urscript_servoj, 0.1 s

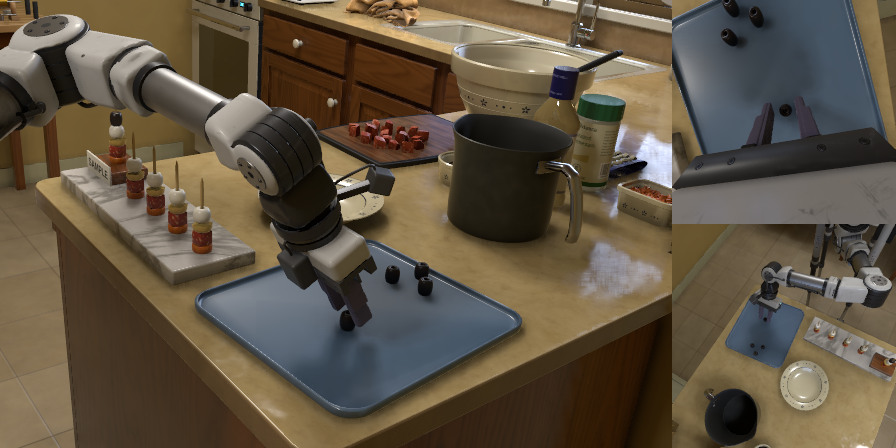R joints -32 108 84 121 100 83 -85, 690 -222 35, 47 -6 -88, -12 -99 0, 30. Torso joints 565. Camera 142 -720 466, 66 63 -41, 71 -70 7
servoj([-0.5548, 1.8802, 1.4724, 2.1111, 1.7430, 1.4404, -1.4880])
rq_move(185)
set_torso([0.565])

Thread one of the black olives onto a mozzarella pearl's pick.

servoj([-0.5535, 1.8715, 1.4881, 2.1202, 1.7599, 1.4336, -1.4990])
rq_move(192)
